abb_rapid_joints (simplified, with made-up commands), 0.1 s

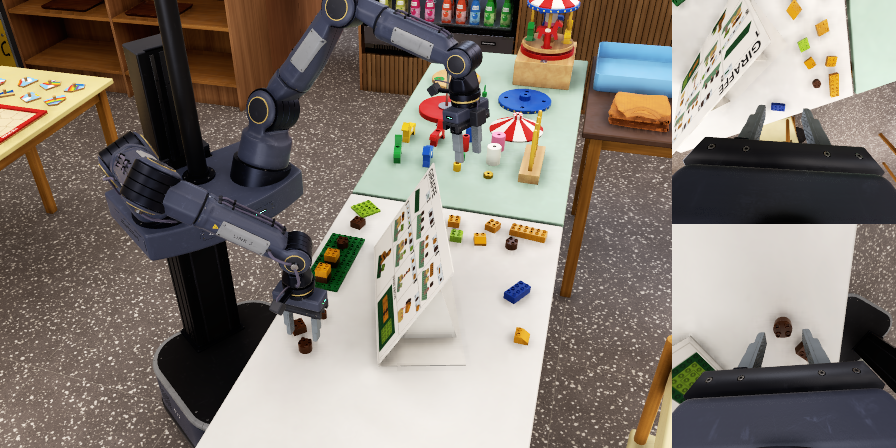R joints 4 68 29 80 -60 57 -68, 535 -60 54, 0 0 -100, -86 -51 0, 52. L joints 15 27 -8 70 -13 68 -16, 531 442 316, 15 1 -99, -6 100 0, 52. Torso joints 550. Base. Camera 1469 -619 1118, -66 47 -58, 61 79 -5
T_ROB_R: MoveAbsJ [4.3,68.5,28.7,80.1,-60.0,57.0,-68.0], v10, fine, tool0;
T_ROB_R: g_MoveTo 51.6;
T_ROB_L: MoveAbsJ [14.5,26.8,-8.3,69.8,-12.7,68.1,-16.1], v10, fine, tool0;
T_ROB_L: g_MoveTo 51.9;
Set_torso [549.9];
Set_base [0.0,0.0,0.0];

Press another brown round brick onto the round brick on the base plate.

T_ROB_R: MoveAbsJ [4.2,68.7,28.6,79.7,-60.1,56.9,-68.1], v40, fine, tool0;
T_ROB_L: MoveAbsJ [18.8,31.4,-8.4,69.9,-11.1,61.4,-18.5], v400, fine, tool0;
Set_base [-0.1,0.2,0.0];
